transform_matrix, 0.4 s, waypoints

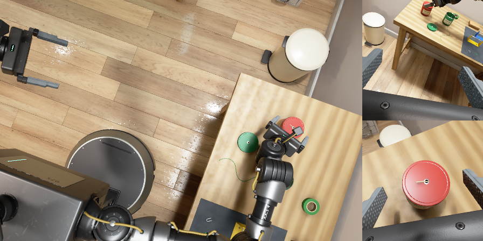R 530 -705 936, 59 -41 -69, -34 -91 25, 110. L 432 26 1218, 15 -87 -48, -96 -23 13, 110. Camera 354 -353 1957, 7 3 -100, 35 -94 0
right matrix: 0.733 -0.337 0.591 0.530 -0.087 -0.908 -0.409 -0.705 0.675 0.249 -0.695 0.936; gripper: 0.110
left matrix: 0.220 -0.965 0.146 0.432 -0.444 -0.232 -0.865 0.026 0.868 0.125 -0.480 1.218; gripper: 0.110

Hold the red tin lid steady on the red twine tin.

right matrix: 0.733 -0.336 0.591 0.541 -0.087 -0.908 -0.410 -0.720 0.674 0.249 -0.695 0.900; gripper: 0.102
